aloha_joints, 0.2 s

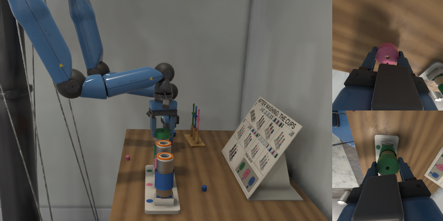R joints -29 17 85 0 -102 -88, 482 7 169, 1 -1 -100, 89 46 0, 59. L joints 5 6 78 0 -84 17, 465 253 50, 0 0 -100, 39 -92 0, 59. Torso joints 817. Base. Camera 690 -1169 586, -16 95 -27, 98 17 3
[0.095, 0.104, 1.359, -0.002, -1.463, 0.303, 0.62, -0.510, 0.295, 1.478, -0.008, -1.772, -1.537, 0.63, 0.817, 0.000, 0.000, 0.000]

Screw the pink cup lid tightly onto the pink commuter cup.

[0.095, 0.104, 1.359, -0.002, -1.463, 0.303, 0.51, -0.510, 0.297, 1.474, -0.008, -1.773, -1.138, 0.51, 0.817, 0.000, 0.000, 0.000]
